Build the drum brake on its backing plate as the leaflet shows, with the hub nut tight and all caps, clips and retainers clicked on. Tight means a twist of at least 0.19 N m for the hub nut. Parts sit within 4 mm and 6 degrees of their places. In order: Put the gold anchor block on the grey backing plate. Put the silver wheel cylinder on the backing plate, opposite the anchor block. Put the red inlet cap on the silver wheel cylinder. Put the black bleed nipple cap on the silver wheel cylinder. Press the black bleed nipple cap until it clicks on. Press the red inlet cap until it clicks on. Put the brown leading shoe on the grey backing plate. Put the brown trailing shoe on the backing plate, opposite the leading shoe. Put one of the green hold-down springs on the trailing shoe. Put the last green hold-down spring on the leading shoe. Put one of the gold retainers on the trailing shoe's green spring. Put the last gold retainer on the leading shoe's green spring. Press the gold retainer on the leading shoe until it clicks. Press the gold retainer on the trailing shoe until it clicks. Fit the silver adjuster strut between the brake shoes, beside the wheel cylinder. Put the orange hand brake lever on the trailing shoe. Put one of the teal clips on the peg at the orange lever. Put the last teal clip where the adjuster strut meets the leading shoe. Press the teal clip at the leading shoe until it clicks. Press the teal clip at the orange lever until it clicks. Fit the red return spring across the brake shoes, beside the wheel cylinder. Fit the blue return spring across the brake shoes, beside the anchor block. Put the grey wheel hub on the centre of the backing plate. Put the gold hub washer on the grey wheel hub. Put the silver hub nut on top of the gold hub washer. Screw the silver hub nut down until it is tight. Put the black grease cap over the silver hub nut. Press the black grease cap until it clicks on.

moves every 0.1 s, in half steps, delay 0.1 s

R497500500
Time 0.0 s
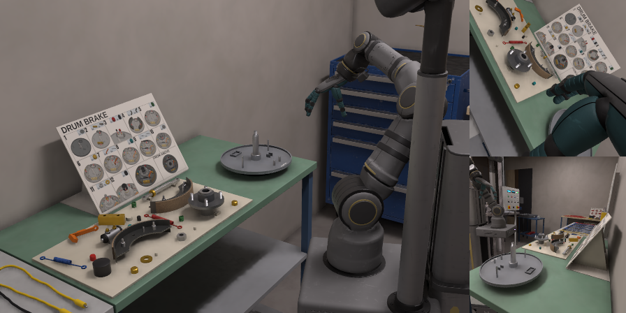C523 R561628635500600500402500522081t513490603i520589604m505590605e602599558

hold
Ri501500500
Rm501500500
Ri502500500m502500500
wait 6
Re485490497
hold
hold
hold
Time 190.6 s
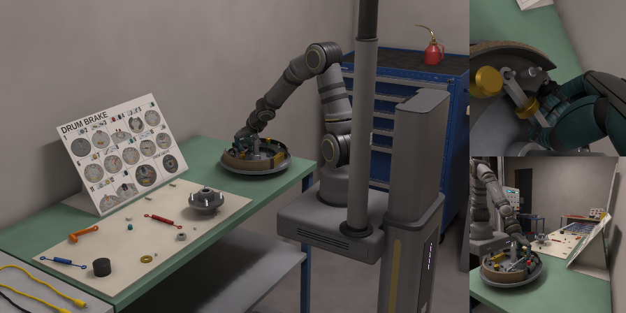C523 R504691724515596523416500554010t513528605i521550605m505551605e561594658

Ri499504500
hold
R501496502
R500470503t500498500
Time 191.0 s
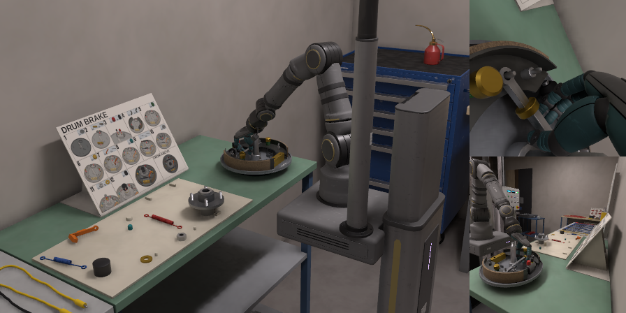C523 R504691724515596523416500554018t512525605i520555605m505555605e561594658

R500438503
R500408503
R501396502
R500390500498500501500
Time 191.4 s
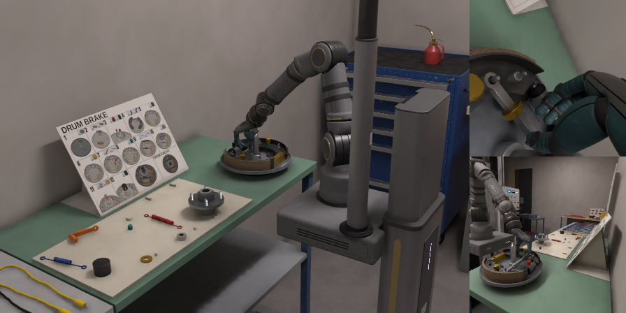C523 R504684724515596523416500555019t512523605i520555605m505555605e566592657

R500396500t500501500
R499422498
hold
hold
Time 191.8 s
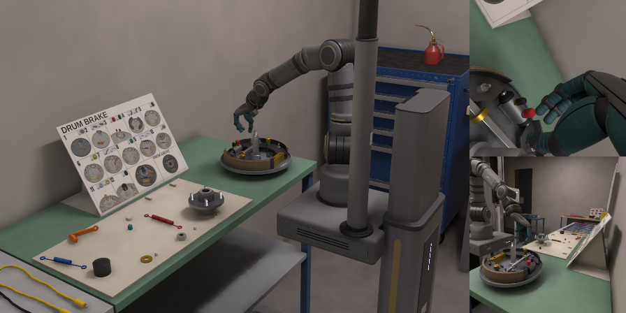C523 R504669724515596523416499555019t512523605i520555605m505555605e570590650

hold
hold
hold
hold
hold
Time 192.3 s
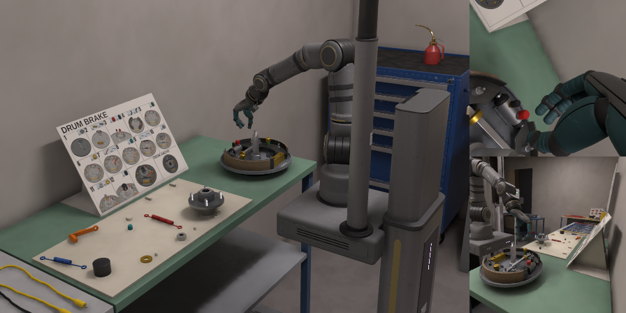C523 R504666724515596523416500555019t512524605i520555605m505555605e570590649

hold
R498502501
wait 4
R500500500t500499500i500502500
Rt500492502i499510502m500493495
Rt500480502i498522502m499484481
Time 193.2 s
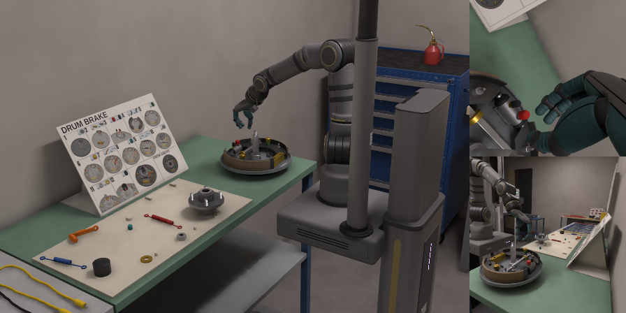C523 R504666724515596523416500555019t512524605i520555605m505555605e570590649

Rt500471499i496528499m500482467
Rt500473497i494524496m500490466
Rm501497476
hold
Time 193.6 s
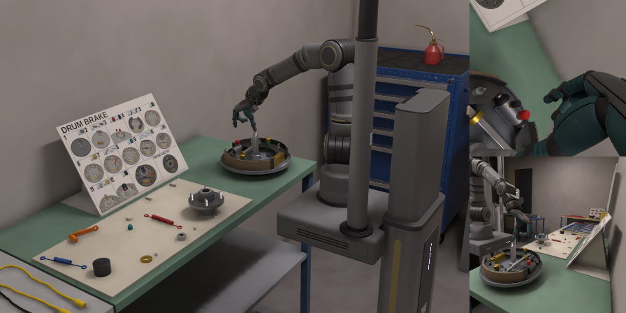C523 R504666724515596523416500555048t512499605i516582606m504536575e570590649

Rm500499495
Ri499501500m500500498
hold
R500486503
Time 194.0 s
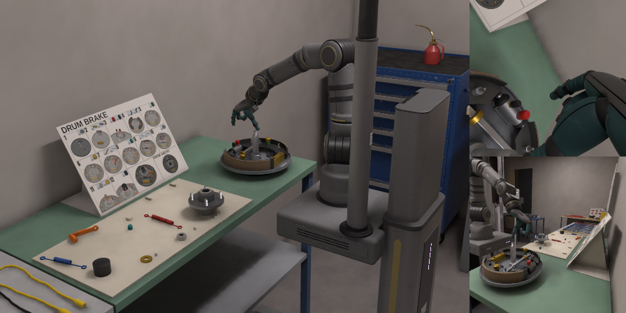C523 R504666724515596523416500555060t512490603i513589604m505536563e570590649

R500466503
R498462501
R500470500
hold
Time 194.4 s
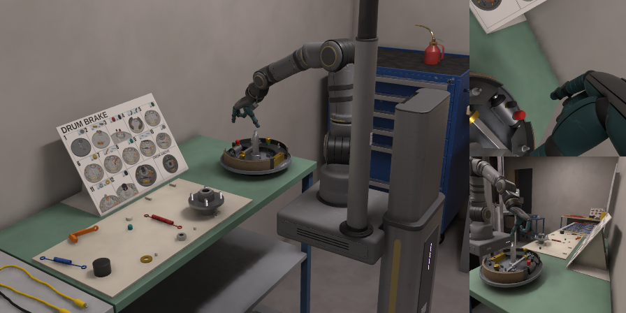C523 R504663724515596523416500555061t512490603i513589604m505537563e570589648

hold
hold
hold
hold
B500502500
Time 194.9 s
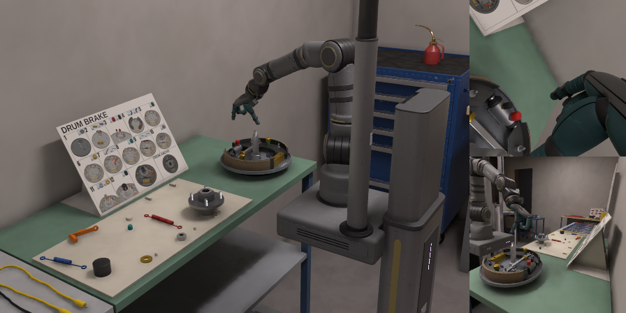C523 R504661724515596523416500555061t512490603i513589604m505537563e570589646

B501508500
B501517500
B502525500
B503533500
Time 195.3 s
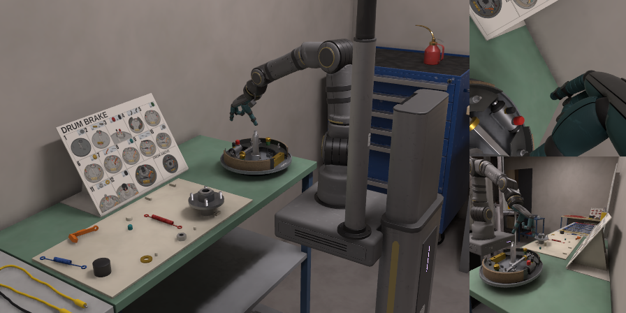C523 R502661721515596523416500555061t512490603i513589604m505537563e568589644

B504540500
B504547499
B505554499
B505560500
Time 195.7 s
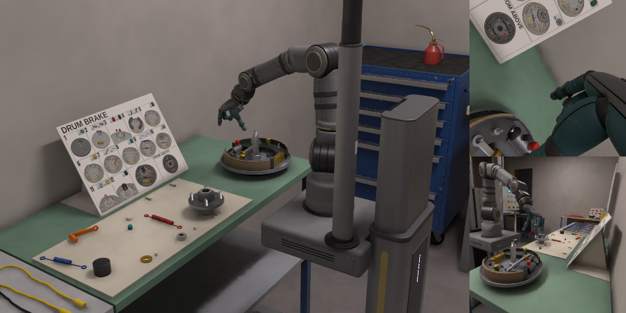C523 R491661708515596523416500555061t512490603i513589604m505537563e558589632

B505565500
B506568500
B507572499
B507574499
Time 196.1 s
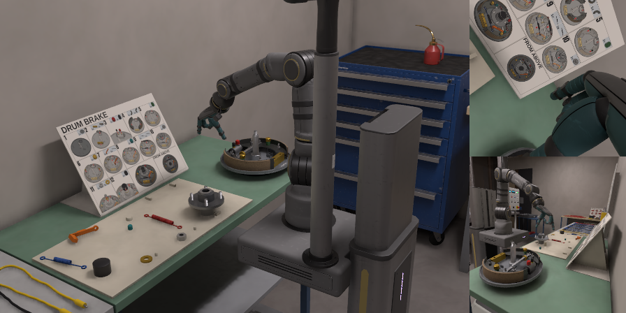C523 R473661688515596523416500555061t512490603i513589604m505537563e541589613

B506576499
B506577500
B507577500
B507576500
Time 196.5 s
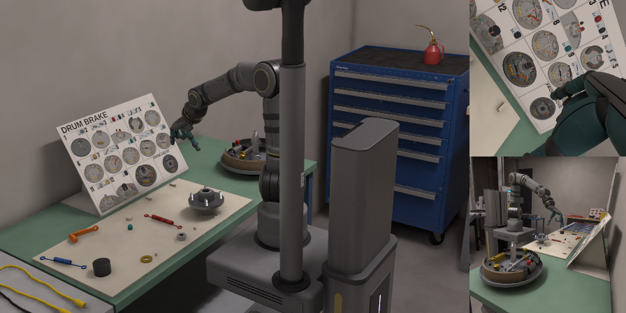C523 R454661665515596523417500555061t512490603i513589604m505537563e521589590

B506573499
B506570499
B506567499
B506563500
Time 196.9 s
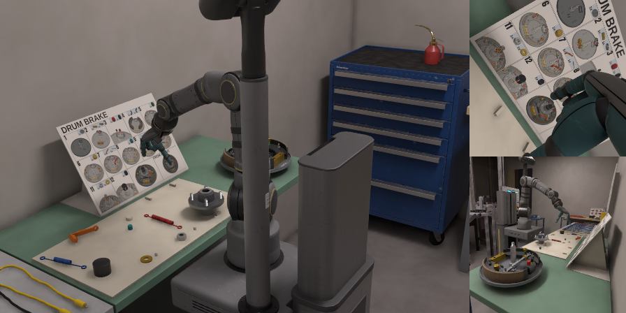C523 R434661642515596523417500555061t512490603i513589604m505537563e502589567

B505557500
B504550500
B503543500
B503537500
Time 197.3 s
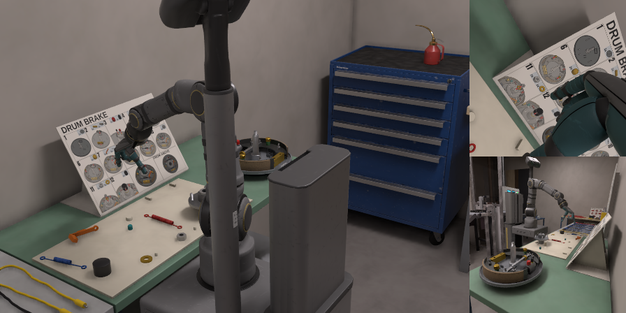C523 R420661625515596523417500555061t512490603i513589604m505537563e486589549

B503529499
B502521499
B501512500
hold
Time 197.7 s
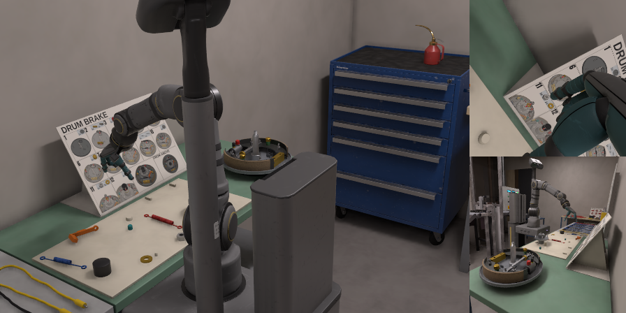C523 R412661617515596523417500555061t512490603i513589604m505537563e478589540

hold
hold
hold
R492504499498516501500t500504501i500499500
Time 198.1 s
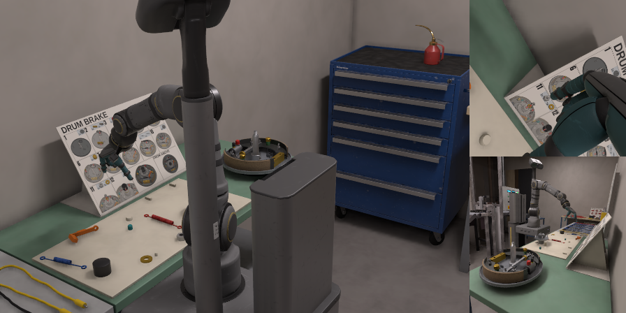C523 R412661617515596523417500555061t512490603i513589604m505537563e478589539

R483510498497532500500t500511501i500494502
R476514495496546501500t500515501i500489501
R472516496498552501500t500513500i500485501
R470516497500554503500t500511500i500488500
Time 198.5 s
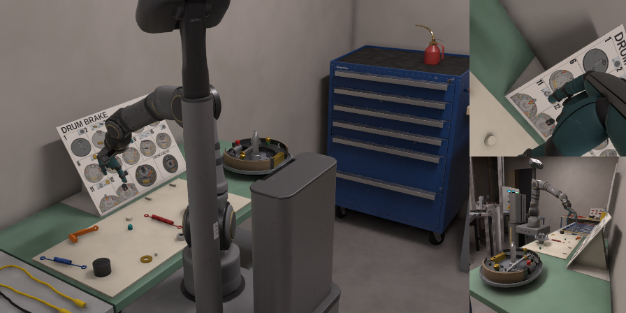C523 R410663616518597518426501567045t512501605i513581606m505537563e477590541

R470518497500556503500t500512500i500489500
R470518497500556503500t500507500i500488500
R472520496500556503500t500506500i500493500
R472520496500556503500i500495500
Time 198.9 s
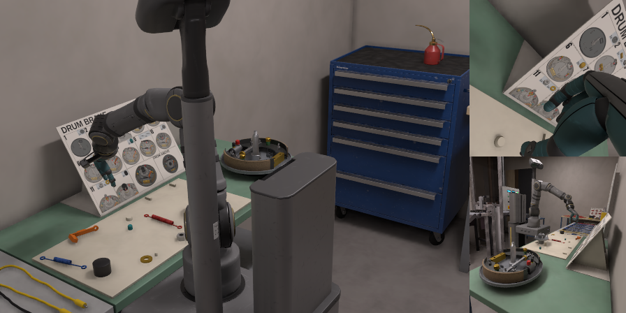C523 R406666615521597512447501585026t512513605i513566605m505537563e473591546

R472520496500556503500i500497500
R472522493500554503500t500499500i500498500
R472522493500554503500t501508499i501490499m500500499
R472522493500554503500t501502500i500499500
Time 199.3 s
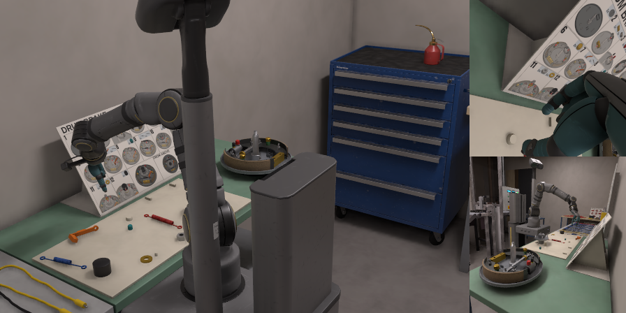C523 R402669614522597505474501596023t512514605i513563605m505537563e468595553

R474522495501554504500t501507499i501493499
R474524495501554504500t500498500i499504500e451540538
R474526495501554504500m500500501
R474526495500554503500
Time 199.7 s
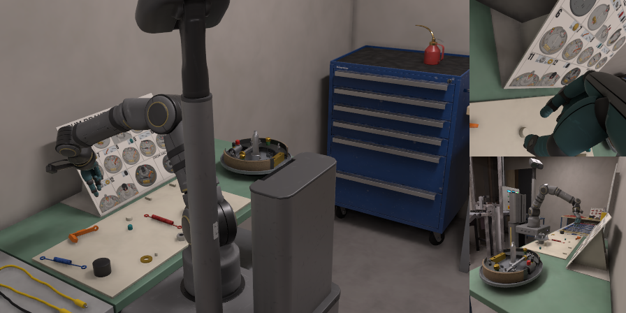C523 R398672613520598499502500600017t513519604i513559605m505537562e460600558

R474526495500556503500
R472526493500556503500
R472528493502554503500
R475528494502554503500
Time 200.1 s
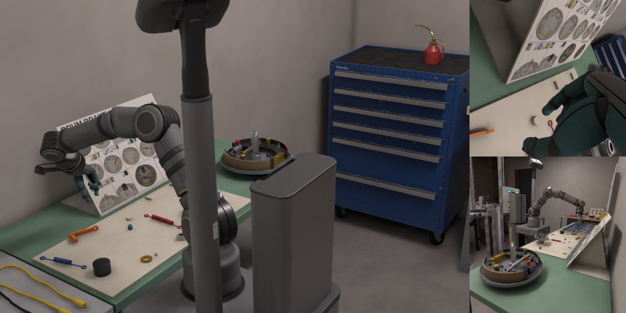C523 R394676612517598494530501595020t513517604i513562605m505537563e452607563

R477528493502554503500
R480530490502554503500
R485530487501554502500
R483530488501554502500
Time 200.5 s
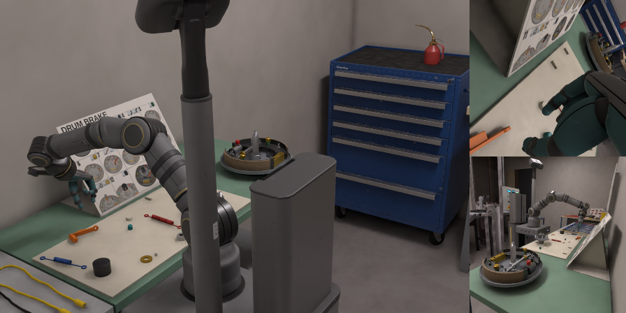C523 R390680611513599490555501583020t513517604i513562605m505537563e444615564

R480532490501554502500
R472540496502550503500
R472546499502542503500
R478538501503530500500
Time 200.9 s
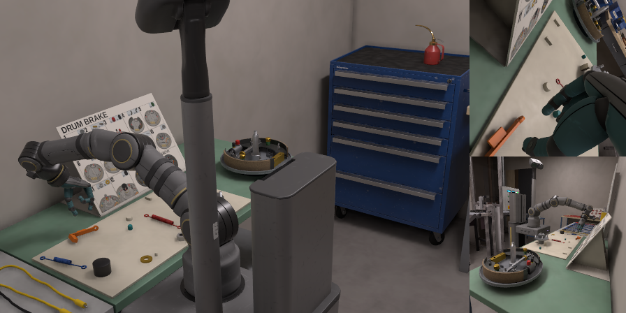C523 R386685609509599488576501565020t513517604i513562605m505537563e436625565

R488524501
hold
hold
hold
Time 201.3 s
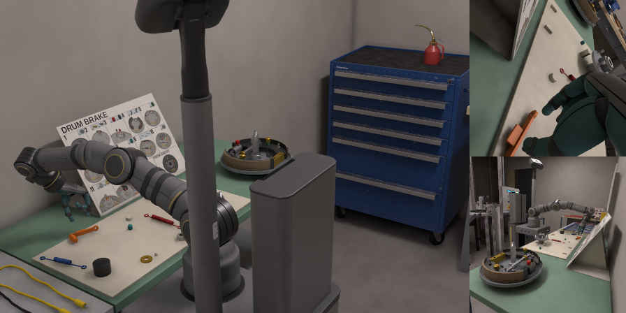C523 R384689610508599488582501557020t513517604i513562605m505537563e431634565

hold
R498510494
R497520490500498500500
R497530490
R500534493
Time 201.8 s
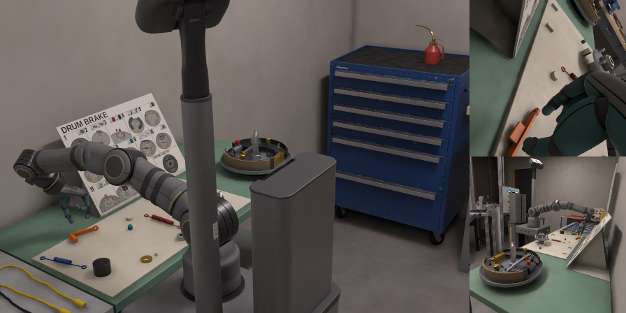C523 R384691609508599488582500557020t513517604i513562605m505537563e431634564

R500540497
R502544499
R500542500
R500536500
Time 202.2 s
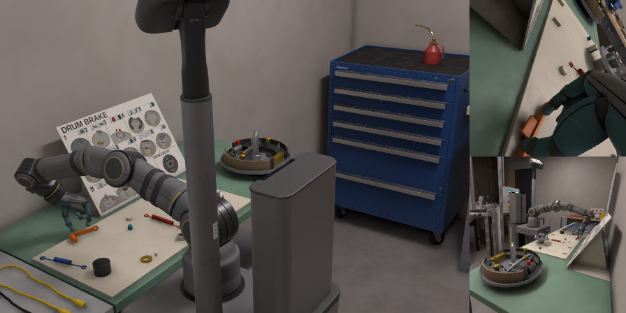C523 R384697608508599488582500558020t513517604i513562605m505537563e431635565

R500524500
hold
hold
hold
Rt499503500i500498500
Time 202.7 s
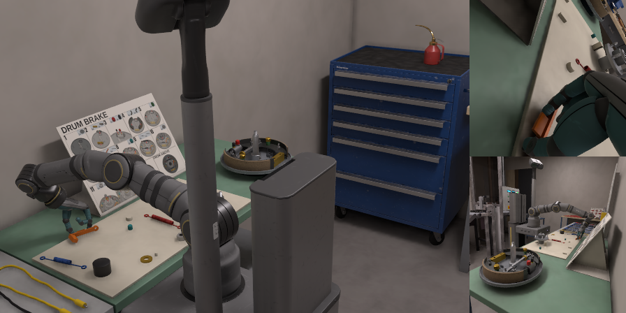C523 R384701608508599489582500558020t513517604i512562605m505537563e430637565

Rt500505500i501496500
Ri500496500
hold
Rt500504500i500495500
Rt500504500
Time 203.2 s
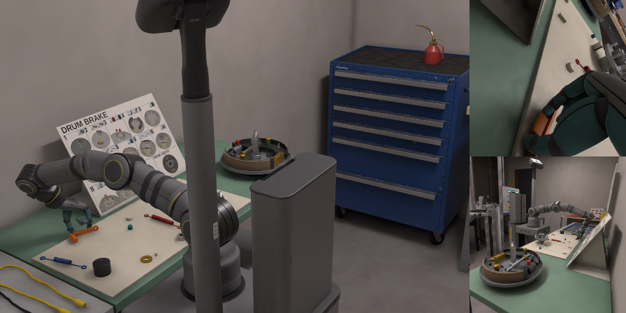C523 R384700608508599489582500558016t513520604i512561605m505537563e430637565

Ri501495500
Rt500504500i501494500
Rt500499500i501493500
hold
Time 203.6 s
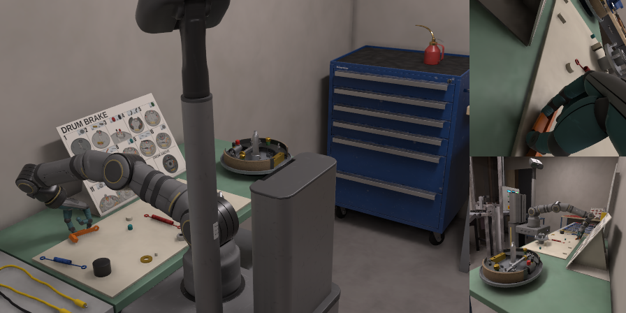C523 R384700608508599489582500558012t513524604i512560606m505537563e430637565

Ri501491499
Ri501490499
hold
Ri501490499
Ri501489499
Ri501492498
Rt500504499i501489497m500500498
Rm500500497
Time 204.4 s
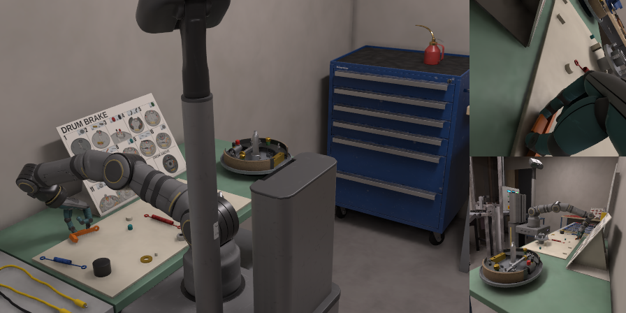C523 R384700608508599489582500558013t513522604i512557607m505537563e430637565

Rt500505499i501490498
Rm500500497
Rm500500497
hold
hold
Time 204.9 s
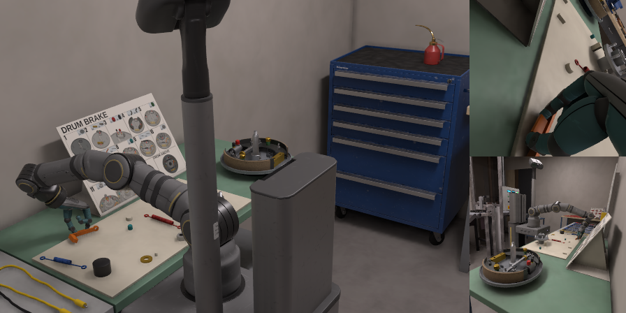C523 R384700608508599489582500558011t513522604i512556607m505537558e430637565

R499490498
R499474498
R502454496e515472503
R512438493
R525436483
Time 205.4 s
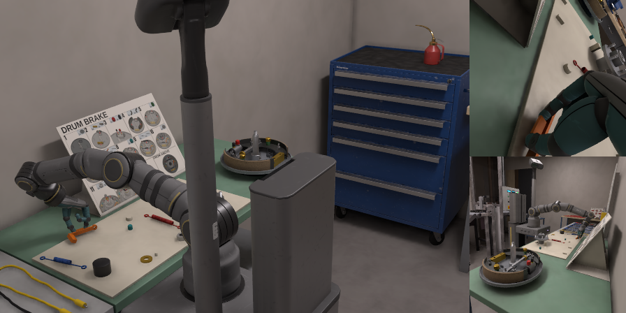C523 R384698608508599488582500558012t513521604i512554606m505537557e430636565

R538436474
R547440466
R550444467
R539458475
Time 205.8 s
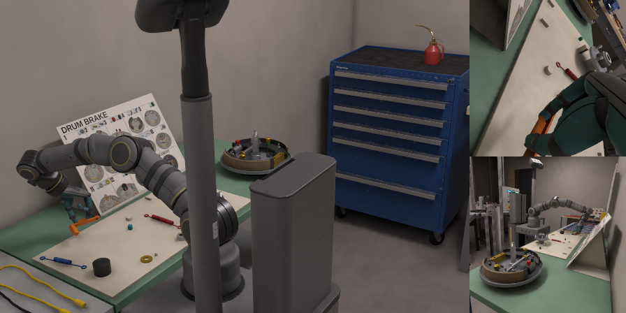C523 R388689605508599489582501558012t513521604i513553606m505537557e436625565

R523476485
hold
hold
hold
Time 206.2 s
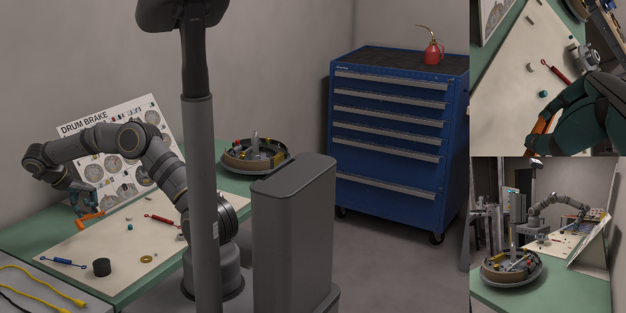C523 R393684602508599489582500558012t513521604i513553606m505537557e441617564

hold
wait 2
R501498502 B500497500
B500489500
B500477500
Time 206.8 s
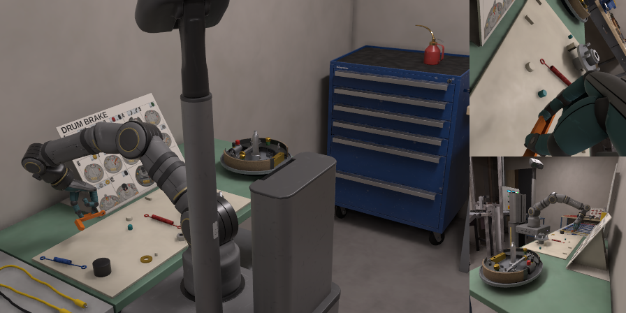C523 R393684602508599488582500558012t513521604i513553606m505537557e441617564

B500464500
R504500505498500501500 B500453500
Rt502506499i501494498 B500444500
B500437500
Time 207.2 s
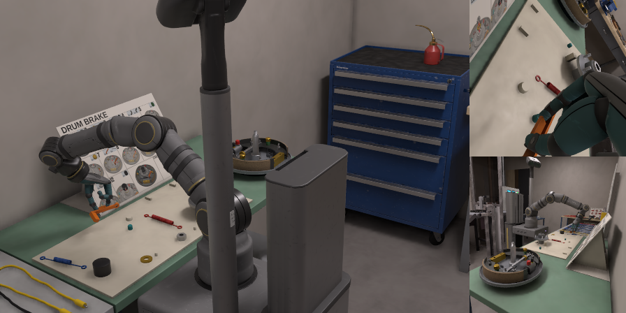C523 R402684614508599488582500558012t513521605i513553606m505537557e449617575

B500432499
B500430499
B500430500
B500434500
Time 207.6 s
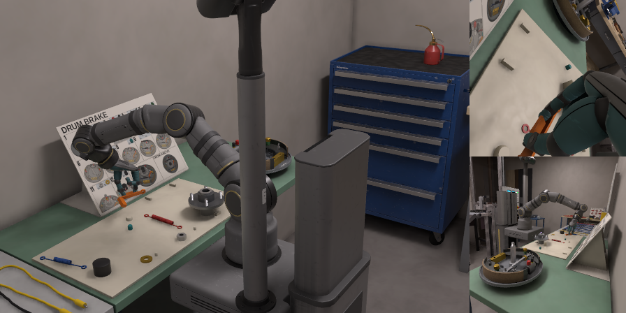C523 R418684637507599488582501558012t514521605i513553606m505537557e464617597

B500440500
B500448500
Rt499507499 B500457500
B500469500
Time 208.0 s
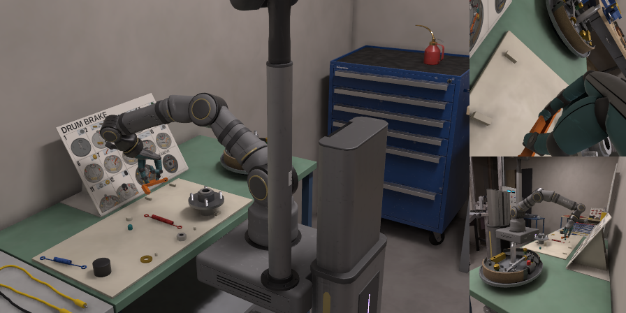C523 R432684656507599488582501558012t514521605i513553606m505537557e479617617

B500482500
hold
hold
hold
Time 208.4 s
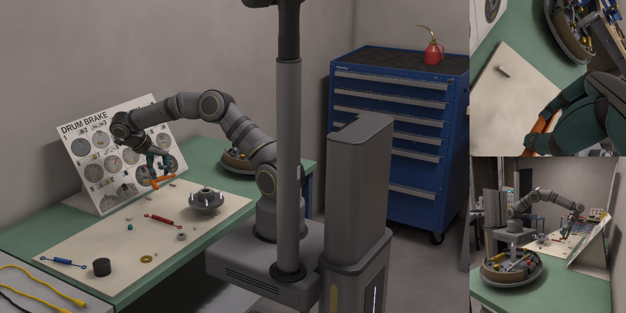C523 R436684661507599488582501558012t514521605i513553606m505537557e484617624

hold
hold
R514492515496488498500
R527484529492476493500t500506499
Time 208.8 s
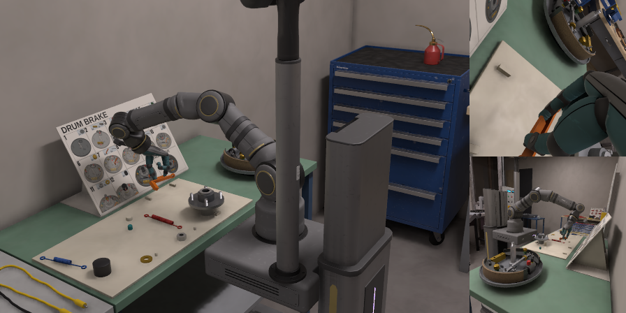C523 R436684661508599488582501558012t514521605i513553606m505537557e484617624

R541478544487464490500
R547476552486458488500
R550476555486454485500
R551478557486452485500
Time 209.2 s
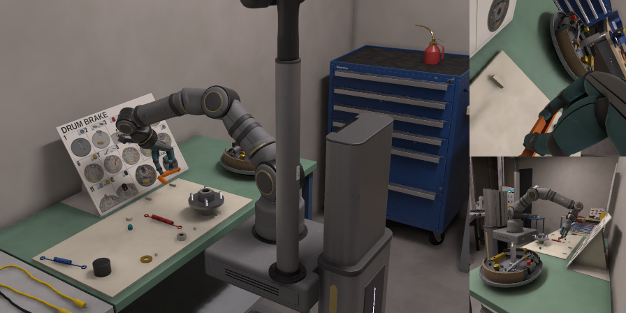C523 R442681667515598484571501571012t514521605i513553606m505537557e487615624

R551480557488452484500t500505499
R551484557489452483500m500500501
R552486556491452482500
R552490556491452482500
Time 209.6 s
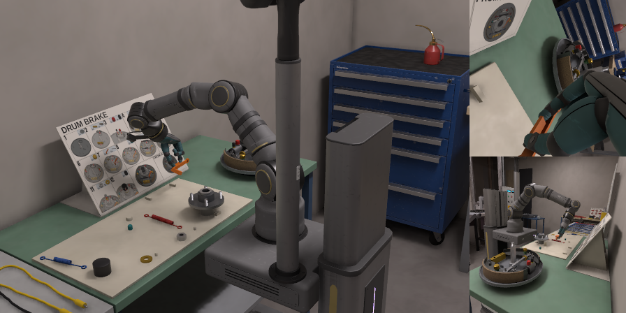C523 R449678675527595483551501586012t514520605i513553606m505537558e492611625

R552492556491452482500e538482506
R552494556493452480500e538484506
R551498554494452479500
R551500554497450480500
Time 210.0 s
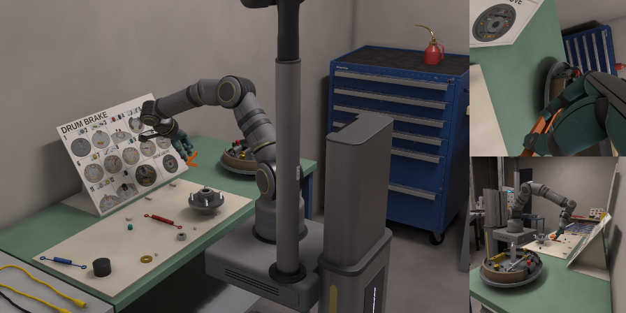C523 R458677683540591487528501596012t514520605i513553606m505537558e498608626

R550502552497452480500
R552506551498452481500
R549508548498454481500
R544508544499458483500
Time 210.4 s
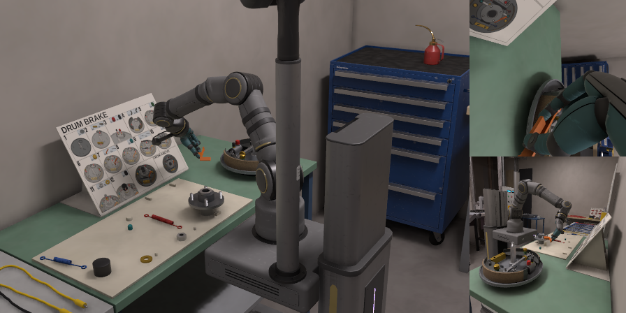C523 R466677692551586498503501600012t514520605i513553606m505537558e503606626

R531506531500470487500
R519504518
hold
hold
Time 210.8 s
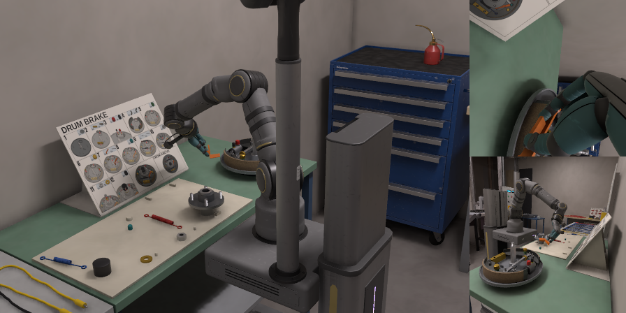C523 R471678696557582506488501599012t514520605i513553606m505537558e506604625

hold
hold
R498514501t499505499i501495499
R498528501
R498542501
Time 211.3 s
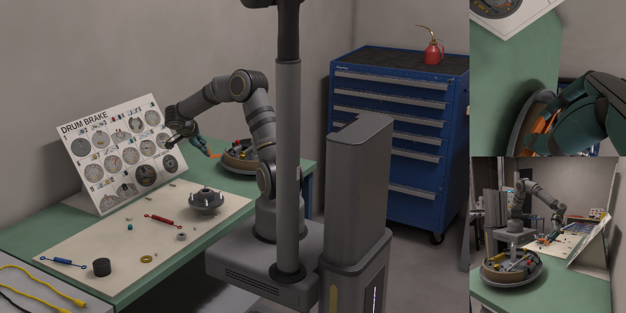C523 R471679697557582506487501599012t514520605i513553606m505537558e506604625

R500548500t499504499m500500501
R500552500
R500548500e493520520
R500538500i500496499
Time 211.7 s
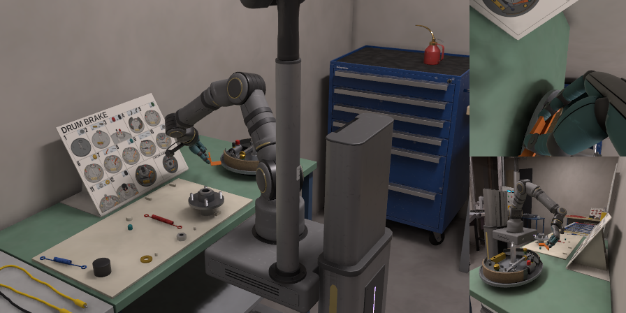C523 R471686697557582506487501599013t513520605i513553606m505537559e505606627

hold
hold
Rt500504499
Ri500496499m500500501
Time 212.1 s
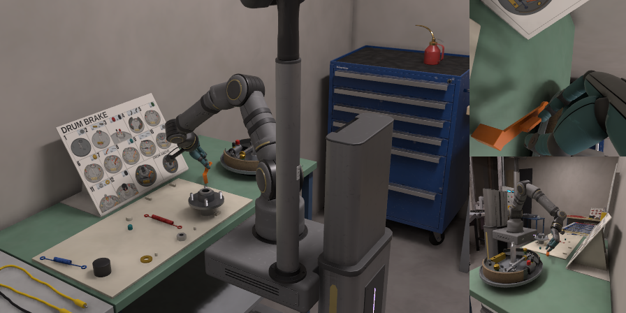C523 R471690697557582506487501599009t513522604i513551605m505537559e504608630

Rt500501500i500498500
Rm500500503
Rt500503501i500496501
Rt500504500i501496500
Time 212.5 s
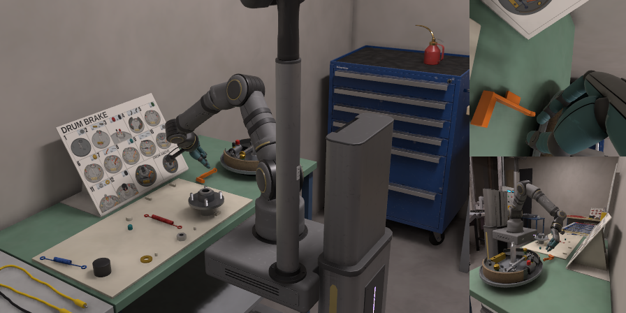C523 R471690697557582506487501599006t513524604i513548605m505537561e504608630

Rt500505500i501494499
Rt500505500i501495499
R500500500501502502500t500501500i499503500
R498500504500514507500t500494500i499513500
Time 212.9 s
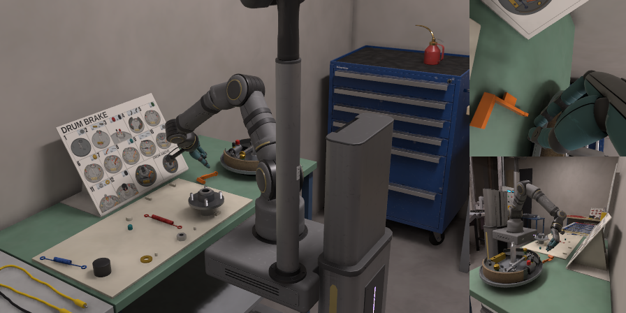C523 R471690697557582506487501599000t513529604i514543605m505537562e504608630

R498502507500530513500t500487500i499518500
R497504510499542518500
R499506511500548520500
R499504511501548522500t500497500
